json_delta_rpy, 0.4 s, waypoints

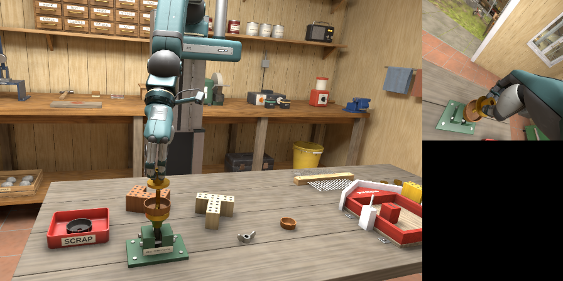R 676 -231 197, 0 0 -100, 93 -38 0, 16, tips 16 30 124, 21 60 125, 4 62 126. Base. Camera 1269 -359 445, -89 36 -28, 35 93 7

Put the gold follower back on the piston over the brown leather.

{"arm": {"position": {"x": 0.5, "y": -0.7, "z": -4.3}, "rotation": {"roll": -0.1, "pitch": -0.1, "yaw": 0.1}, "grip": 0.01, "thumb": {"thumb_x": 0.0, "thumb_y": 11.3, "thumb_z": -3.1}, "index": {"index_x": -0.4, "index_y": -6.3, "index_z": -2.2}, "middle": {"middle_x": 0.5, "middle_y": -5.2, "middle_z": -2.1}}, "base": {"forward": -0.1, "left": 0.0, "turn_left": 0.0}}
